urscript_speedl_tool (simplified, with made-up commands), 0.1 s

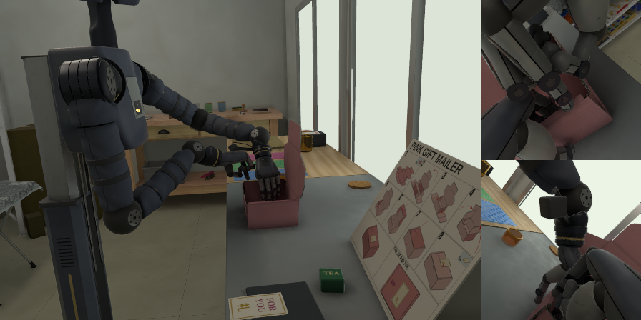R 6 344 1228, 47 86 18, 76 -50 41, 0, tips 21 44 80, 18 46 124, 6 44 74, -10 40 66, -22 39 60. L 60 416 1219, 5 100 -3, -7 4 100, 29, tips 15 -25 124, 21 -69 125, 4 -68 125, -12 -69 122, -27 -71 109. Base. Camera 442, -1 22 97, 100 6 0

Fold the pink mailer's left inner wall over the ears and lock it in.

right: speedl(in_tool([-0.006, -0.011, 0.027, 0.00, 0.00, 0.00]), a=5)
right: rq_move(255)
right: set_thumb([0.000, 0.000, 0.000])
right: set_index([0.000, 0.000, 0.000])
right: set_middle([0.000, 0.000, 0.000])
right: set_ring([0.000, 0.000, 0.000])
right: set_little([0.000, 0.000, 0.000])
left: speedl(in_tool([0.000, 0.000, 0.000, 0.00, 0.00, 0.00]), a=5)
left: rq_move(180)
left: set_thumb([0.000, 0.000, 0.000])
left: set_index([0.000, 0.000, 0.000])
left: set_middle([0.000, 0.000, 0.000])
left: set_ring([0.000, 0.000, 0.000])
left: set_little([0.000, 0.000, 0.000])
set_base([0.000, 0.000, 0.00])
